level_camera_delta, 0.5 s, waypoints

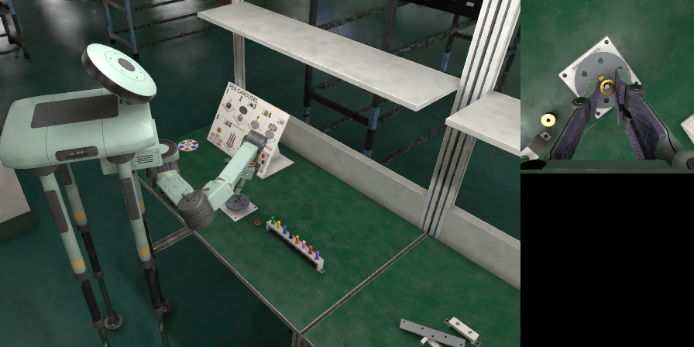R -88 1107 1380, -29 95 11, -3 -12 99, 19. Base. Camera 2013, 0 60 80, 100 0 0

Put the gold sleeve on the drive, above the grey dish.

R500528500500500500494 B500500500
